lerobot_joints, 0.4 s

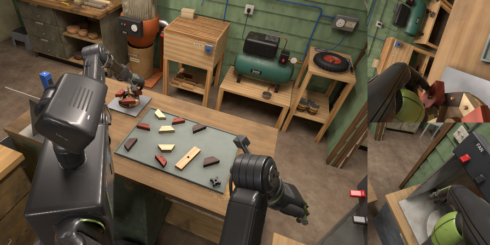R joints 114 46 -74 100 -98 98 -128, 490 -198 430, 0 0 -100, 100 0 0, 96, tips 15 -12 123, 21 106 124, 4 106 125, -13 107 122, -28 104 102. L joints -1 109 -70 69 -138 -10 -108, 208 820 81, -14 30 -94, -89 -45 -1, 13, tips 15 -28 124, 16 -68 125, 6 -45 63, -10 -43 56, -22 -42 51. Torso joints 472. Base. Camera 185 -458 991, 18 72 -67, 98 -19 7
{"right_j1.pos": 113.9, "right_j2.pos": 45.9, "right_j3.pos": -74.2, "right_j4.pos": 100.1, "right_j5.pos": -97.8, "right_j6.pos": 97.8, "right_j7.pos": -127.5, "right_grip.pos": 100, "right_thumb_x.pos": 14.9, "right_thumb_y.pos": -12.0, "right_thumb_z.pos": 123.1, "right_index_x.pos": 21.1, "right_index_y.pos": 105.6, "right_index_z.pos": 124.2, "right_middle_x.pos": 3.9, "right_middle_y.pos": 106.3, "right_middle_z.pos": 125.3, "right_ring_x.pos": -12.5, "right_ring_y.pos": 106.7, "right_ring_z.pos": 121.6, "right_little_x.pos": -28.1, "right_little_y.pos": 104.4, "right_little_z.pos": 102.2, "left_j1.pos": -0.5, "left_j2.pos": 109.3, "left_j3.pos": -70.4, "left_j4.pos": 68.8, "left_j5.pos": -137.9, "left_j6.pos": -10.0, "left_j7.pos": -107.8, "left_grip.pos": 14, "left_thumb_x.pos": 15.5, "left_thumb_y.pos": -28.3, "left_thumb_z.pos": 124.0, "left_index_x.pos": 15.5, "left_index_y.pos": -67.7, "left_index_z.pos": 125.2, "left_middle_x.pos": 6.2, "left_middle_y.pos": -45.3, "left_middle_z.pos": 62.8, "left_ring_x.pos": -10.1, "left_ring_y.pos": -43.1, "left_ring_z.pos": 55.8, "left_little_x.pos": -22.1, "left_little_y.pos": -41.7, "left_little_z.pos": 50.7, "t1.pos": 471.8, "forward.pos": 0.0, "left.pos": 0.0, "turn_left.pos": 0.0}

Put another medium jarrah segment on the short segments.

{"right_j1.pos": 113.9, "right_j2.pos": 45.9, "right_j3.pos": -74.2, "right_j4.pos": 100.1, "right_j5.pos": -97.8, "right_j6.pos": 97.8, "right_j7.pos": -127.5, "right_grip.pos": 100, "right_thumb_x.pos": 14.9, "right_thumb_y.pos": -12.0, "right_thumb_z.pos": 123.1, "right_index_x.pos": 21.1, "right_index_y.pos": 105.6, "right_index_z.pos": 124.3, "right_middle_x.pos": 3.9, "right_middle_y.pos": 106.3, "right_middle_z.pos": 125.3, "right_ring_x.pos": -12.6, "right_ring_y.pos": 106.7, "right_ring_z.pos": 121.6, "right_little_x.pos": -28.2, "right_little_y.pos": 104.3, "right_little_z.pos": 102.2, "left_j1.pos": -0.7, "left_j2.pos": 108.3, "left_j3.pos": -70.5, "left_j4.pos": 67.6, "left_j5.pos": -138.2, "left_j6.pos": -10.8, "left_j7.pos": -108.1, "left_grip.pos": 0, "left_thumb_x.pos": 16.3, "left_thumb_y.pos": -43.7, "left_thumb_z.pos": 120.1, "left_index_x.pos": 17.6, "left_index_y.pos": -51.8, "left_index_z.pos": 120.8, "left_middle_x.pos": 6.2, "left_middle_y.pos": -44.5, "left_middle_z.pos": 62.5, "left_ring_x.pos": -10.2, "left_ring_y.pos": -43.3, "left_ring_z.pos": 55.7, "left_little_x.pos": -21.7, "left_little_y.pos": -41.7, "left_little_z.pos": 50.6, "t1.pos": 471.8, "forward.pos": 0.0, "left.pos": 0.0, "turn_left.pos": 0.0}
